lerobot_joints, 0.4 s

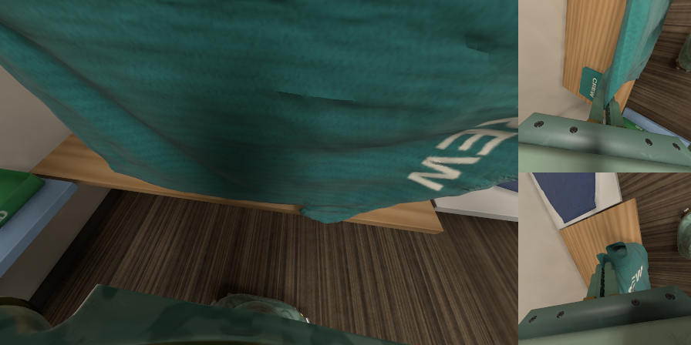R joints 156 68 -72 125 -124 150 97, 342 -298 427, 56 0 -83, -83 8 -55, 3. L joints 168 66 -82 115 -127 154 -99, 338 316 473, 57 -1 -82, -82 0 -57, 6. Torso joints 224. Base. Head 9 54. Camera 189 11 447, 58 9 -81, 15 -99 0
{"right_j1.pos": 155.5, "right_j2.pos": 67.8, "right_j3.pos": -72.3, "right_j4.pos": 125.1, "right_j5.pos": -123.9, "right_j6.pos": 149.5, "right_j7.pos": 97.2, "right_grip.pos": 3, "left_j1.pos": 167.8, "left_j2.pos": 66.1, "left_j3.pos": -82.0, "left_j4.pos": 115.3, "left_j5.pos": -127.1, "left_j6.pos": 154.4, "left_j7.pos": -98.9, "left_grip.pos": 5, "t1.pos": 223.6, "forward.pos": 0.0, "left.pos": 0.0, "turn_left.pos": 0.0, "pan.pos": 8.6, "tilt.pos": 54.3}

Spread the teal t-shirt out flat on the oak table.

{"right_j1.pos": 146.6, "right_j2.pos": 71.4, "right_j3.pos": -70.9, "right_j4.pos": 131.5, "right_j5.pos": -119.6, "right_j6.pos": 146.0, "right_j7.pos": 102.4, "right_grip.pos": 2, "left_j1.pos": 161.9, "left_j2.pos": 70.0, "left_j3.pos": -81.1, "left_j4.pos": 121.6, "left_j5.pos": -123.3, "left_j6.pos": 153.1, "left_j7.pos": -94.9, "left_grip.pos": 3, "t1.pos": 223.6, "forward.pos": 0.1, "left.pos": 0.0, "turn_left.pos": 0.0, "pan.pos": 8.6, "tilt.pos": 54.3}
